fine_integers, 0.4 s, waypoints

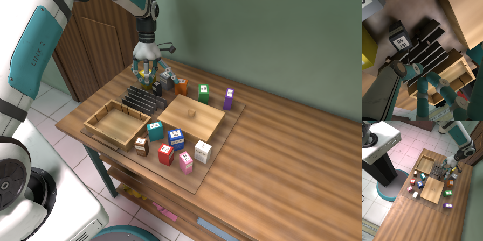R 581 282 122, -27 -17 -95, -95 -13 29, 11, tips 0 -12 147, 112 -36 129, 8 12 147, -8 12 147, -112 -36 129. Base. Camera 149 -304 685, 48 46 -75, 68 -73 -1
58082,28180,12170,21534,-18389,-1343,1123,0,-1229,14669,11180,-3619,12930,840,1155,14688,-840,1155,14688,-11180,-3618,12930,0,0,0

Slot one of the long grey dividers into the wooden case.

59356,31005,7476,21927,-17889,-1322,1107,0,-1194,14622,11153,-3602,12956,866,1190,14701,-866,1190,14701,-11153,-3602,12956,-2,0,0
